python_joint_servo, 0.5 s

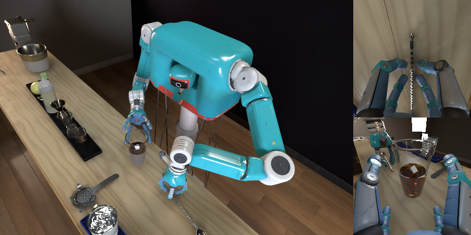R joints 1 17 -43 124 21 -34 129, 356 22 1131, 58 79 -18, 49 -53 -69, 126, tips 0 -73 123, 73 0 123, 0 73 123, -73 0 123. L joints 36 56 -43 117 -117 92 -88, 401 279 1072, 10 -4 -99, -80 -59 -6, 28, tips 0 21 123, 20 0 123, 0 -20 123, -20 0 123. Torso joints 671. Camera 751 577 1821, -57 -50 -65, -71 70 8
right.servo_j([0.017, 0.294, -0.749, 2.173, 0.358, -0.589, 2.246])
right.gripper.move(0.126)
right.move_thumb(0.000, -0.073, 0.123)
right.move_index(0.073, 0.000, 0.123)
right.move_middle(0.000, 0.073, 0.123)
right.move_ring(-0.073, 0.000, 0.123)
left.servo_j([0.629, 0.983, -0.748, 2.042, -2.051, 1.606, -1.528])
left.gripper.move(0.028)
left.move_thumb(0.000, 0.021, 0.123)
left.move_index(0.020, 0.000, 0.123)
left.move_middle(0.000, -0.020, 0.123)
left.move_ring(-0.020, 0.000, 0.123)
torso.move(0.671)

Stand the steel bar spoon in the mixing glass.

right.servo_j([0.019, 0.294, -0.749, 2.171, 0.359, -0.589, 2.246])
right.move_thumb(0.000, -0.073, 0.124)
right.move_middle(0.000, 0.073, 0.122)
right.move_ring(-0.072, 0.000, 0.123)
left.servo_j([0.629, 0.967, -0.775, 2.029, -2.084, 1.602, -1.531])
left.gripper.move(0.027)
left.move_index(0.021, 0.000, 0.123)
left.move_middle(0.000, -0.021, 0.123)
left.move_ring(-0.021, 0.000, 0.123)
